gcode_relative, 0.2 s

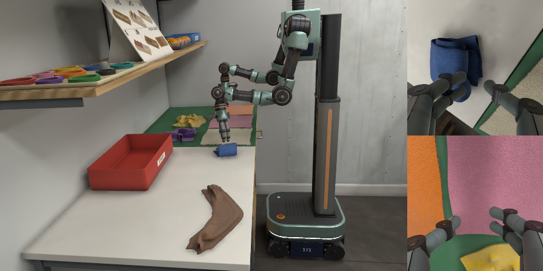R 483 -234 107, 0 0 -100, -1 100 0, 40, tips 0 -29 146, 12 28 147, -12 28 147. L 438 326 58, -12 32 -94, 35 -87 -34, 24, tips 0 21 145, 12 -21 147, -12 -20 147. Base. Camera 243 1912 630, 18 -93 -32, -98 -16 -7

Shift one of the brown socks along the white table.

T1 G91 G1 X0.0 Y0.0 Z0.0 A0.0 B0.0 C0.0 S39.5
T2 G91 G1 X0.9 Y0.5 Z13.9 A-6.5 B-2.9 C0.6 S24.2
